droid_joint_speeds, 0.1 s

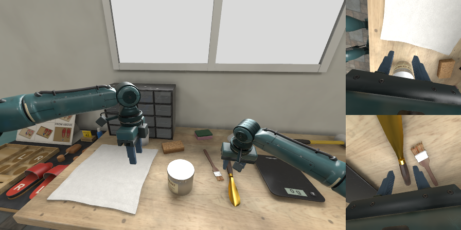R joints 75 33 -72 85 64 -89 55, 574 -168 47, 26 -2 -97, 9 100 1, 46. L joints 107 42 -98 98 104 -92 -34, 469 185 157, -1 -1 -100, 100 1 -1, 45. Torso joints 403. Base. Camera 121 12 466, 91 12 -40, 14 -99 0

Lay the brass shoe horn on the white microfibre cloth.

[0.00, 0.00, 0.00, 0.00, 0.00, 0.00, 0.00, 0.59, 0.00, 0.00, 0.00, 0.00, 0.00, 0.00, 0.00, 0.59, 0.000, 0.000, 0.000, 0.00]
